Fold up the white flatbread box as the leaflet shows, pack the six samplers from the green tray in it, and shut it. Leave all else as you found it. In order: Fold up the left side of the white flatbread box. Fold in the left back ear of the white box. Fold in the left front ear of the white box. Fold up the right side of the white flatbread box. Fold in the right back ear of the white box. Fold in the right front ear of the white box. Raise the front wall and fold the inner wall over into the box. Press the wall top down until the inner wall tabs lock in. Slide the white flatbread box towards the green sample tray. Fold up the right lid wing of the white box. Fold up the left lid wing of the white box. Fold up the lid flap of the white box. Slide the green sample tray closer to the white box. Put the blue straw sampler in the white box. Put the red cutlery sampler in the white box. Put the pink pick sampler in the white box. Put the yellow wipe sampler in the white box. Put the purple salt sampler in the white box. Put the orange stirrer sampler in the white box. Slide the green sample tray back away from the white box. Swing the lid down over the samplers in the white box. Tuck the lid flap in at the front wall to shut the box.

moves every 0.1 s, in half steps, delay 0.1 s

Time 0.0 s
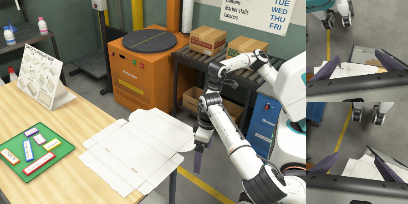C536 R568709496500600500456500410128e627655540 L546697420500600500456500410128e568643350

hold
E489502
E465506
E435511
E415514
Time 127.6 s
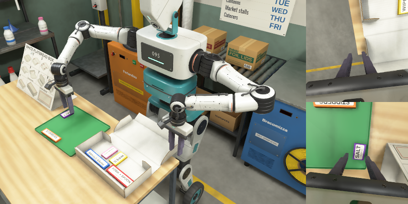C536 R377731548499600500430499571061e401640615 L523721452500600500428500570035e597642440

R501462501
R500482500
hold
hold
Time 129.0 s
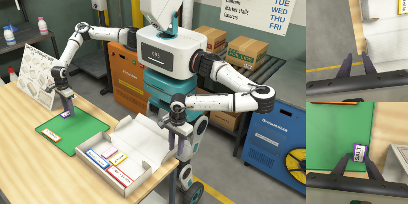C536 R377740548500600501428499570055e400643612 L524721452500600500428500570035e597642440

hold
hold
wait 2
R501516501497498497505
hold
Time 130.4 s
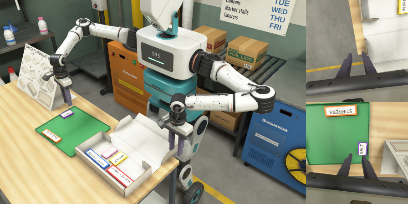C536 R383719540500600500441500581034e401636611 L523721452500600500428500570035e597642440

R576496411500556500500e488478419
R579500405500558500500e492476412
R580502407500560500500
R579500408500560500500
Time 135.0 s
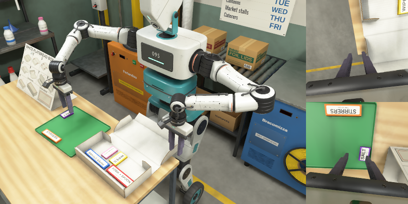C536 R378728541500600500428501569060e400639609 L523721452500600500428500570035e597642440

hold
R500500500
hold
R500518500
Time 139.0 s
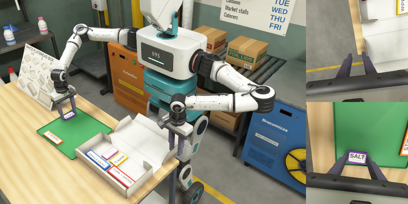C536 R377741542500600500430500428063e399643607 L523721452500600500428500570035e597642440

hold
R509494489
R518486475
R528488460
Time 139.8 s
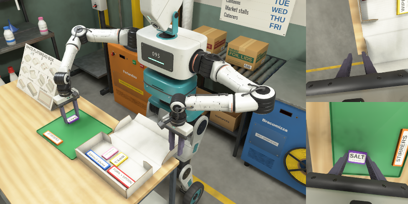C536 R384741532500600500430500428063e398643599 L523721452500600500428500570035e597642440

hold
R500502500
hold
hold
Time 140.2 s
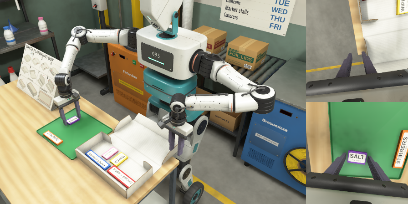C536 R384742532500600500430500428077e398644599 L523721452500600500428500570035e597642440

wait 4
R500496500
R500478500500506500500
R500462500500516500486
R500466500500536500500
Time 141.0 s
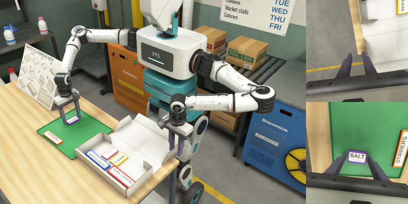C536 R384740532500600500429500429077e398643600 L523721452500600500428500570035e597642440

R500482500500554500500e500488497
R500492500500562500500e500490497
R499494499500564500500e500494497
R500496500500566500500
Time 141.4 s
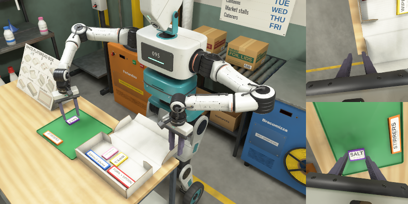C536 R384734532500600500406500465063e398640600 L523721452500600500428500570035e597642440

R500496500500568500500
R500494500500566500500
R500494500500566500500
R500494500500566500500
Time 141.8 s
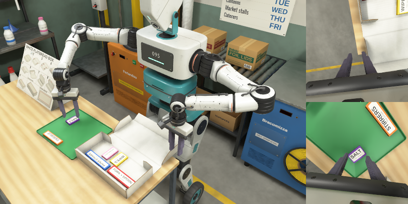C536 R384733532500600500401500515063e398640601 L523721452500600500428500570035e597642440

R500494500500566500500e500492497
R500494500500566500500
R500496500500562500500
R500498500500538500500
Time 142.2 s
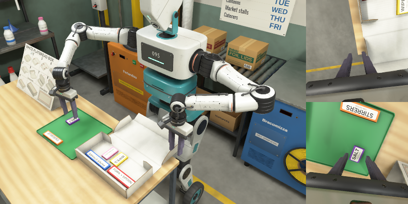C536 R384732532500600500421500561063e398639601 L523721452500600500428500570035e597642440

R500500500500514500500
hold
hold
R501516501
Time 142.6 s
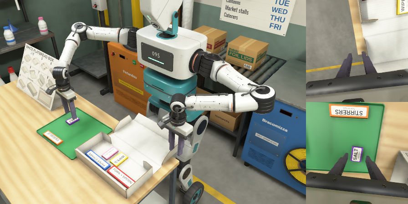C536 R384732532500600500429500570063e398639601 L523721452500600500428500570035e597642440

R501532501501498501500
R500538500
R500536500499500501472
R501528501
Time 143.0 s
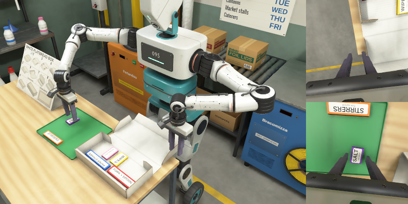C536 R385738532500600501428499569063e398642599 L523721452500600500428500570035e597642440

R499516501
hold
hold
hold
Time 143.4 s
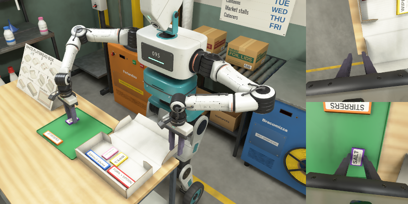C536 R385741532500600500428500570043e398643599 L523721452500600500428500570035e597642440

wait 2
R499460499
R500418497
R506404495500502500500e505462514
R515414489501510499500e504464502
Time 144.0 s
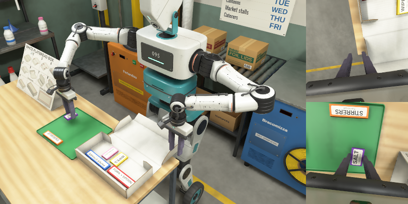C536 R385727531499600499429500570043e399637602 L523721452500600500428500570035e597642440

R532440467501528499500e501470475
R552466444501544499500
R567484428500558500500
R575494417500566500500
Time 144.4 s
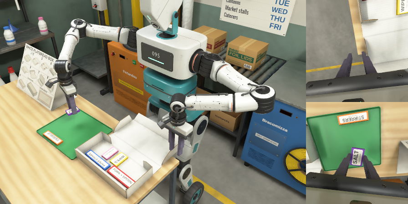C536 R395718521499600500454500589043e399632593 L523721452500600500428500570035e597642440

R580502413500570500500
R580502413499572499500
R580500413497572500500e522486406
R578500414497570500500e529486405
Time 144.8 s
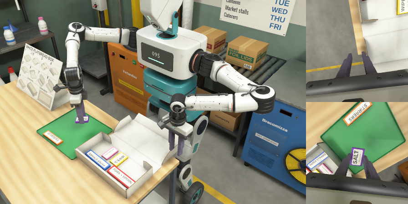C536 R411718504500600501499499600043e400631578 L523721452500600500428500570035e597642440

R578500414500570500500
R580502415499570499500
R569508425497562500500
R558518439497550500500
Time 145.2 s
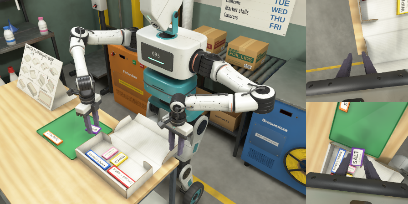C536 R429719483500600500554500584043e411629552 L523721452500600500428500570035e597642440

R535534462500532500500
R516550482500516500500
R504558496
R500560500
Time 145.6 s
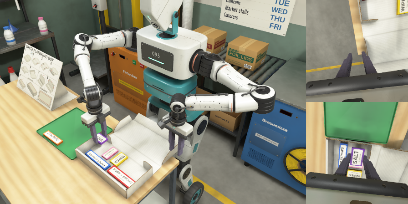C536 R435729478500600501566500575043e415635545 L523721452500600500428500570035e597642440

R500562500
R499560499499500501510
R499542501499500501509
R500520500
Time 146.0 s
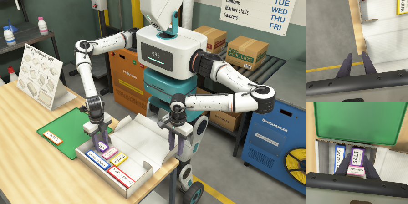C536 R435741478499600500566500575043e415642543 L523721452500600500428500570035e597642440

R500506500
hold
hold
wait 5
R499500499
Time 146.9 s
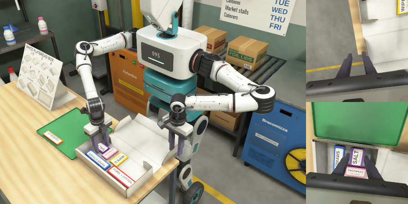C536 R435742478499600500566501575052e415642543 L523721452500600500428500570035e597642440

hold
hold
hold
R500458500
R499416501
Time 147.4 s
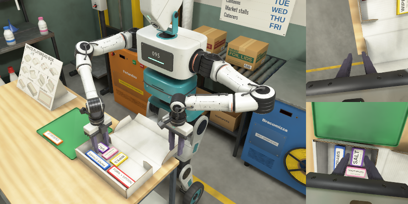C536 R434741478499600500566500575052e415640543 L523721452500600500428500570035e597642440

R494402503
R486416508501500499500
R460446518e485470531
R434476531e476484542
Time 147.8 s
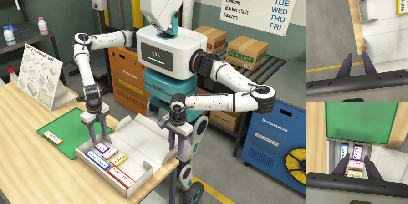C536 R432722479500600500566500575052e412630549 L523721452500600500428500570035e597642440

R413500542500498500500e468500551
R400514548e467510555
R396520550501498499500
R395518548
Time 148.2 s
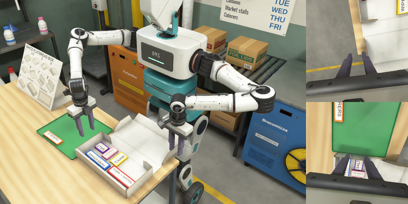C536 R415721487500600500566500575052e407631558 L523721452500600500428500570035e597642440

R396520550500498500500
R396520550
R396518550501498501500
R396518550501498501500
